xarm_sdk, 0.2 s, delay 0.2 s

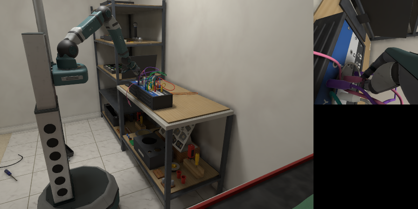R 616 248 938, 53 -24 -81, 48 88 6, 0, tips 10 42 124, 16 56 127, 6 43 69. Base. Camera 3 -1338 1339, 40 85 -35, 91 -42 0
arm.set_servo_cartesian([615.9, 248.3, 937.8, 175.8, 35.4, 148.8])
arm.set_gripper_position(0)
arm.move_thumb(10.1, 42.0, 123.8)
arm.move_index(16.1, 56.2, 126.8)
arm.move_middle(6.4, 43.4, 69.5)
base.move(0.0, 0.0, 0.0)

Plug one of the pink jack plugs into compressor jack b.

arm.set_servo_cartesian([614.3, 248.1, 936.0, 176.5, 35.0, 149.2])
arm.set_gripper_position(2)
arm.move_thumb(16.2, 54.9, 119.9)
arm.move_index(19.2, 35.9, 119.2)
arm.move_middle(6.4, 43.3, 69.2)
